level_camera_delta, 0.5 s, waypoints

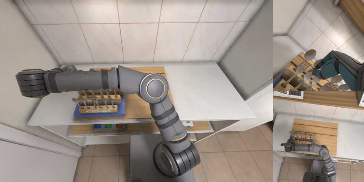R -276 363 337, -4 96 27, 4 -27 96, 0, tips 12 32 104, 14 44 106, 5 37 59. Base. Head -2 53. Camera 595, 0 80 60, 100 0 0

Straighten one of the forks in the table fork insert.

R508500493509499505500t501503499i500497499m500500501
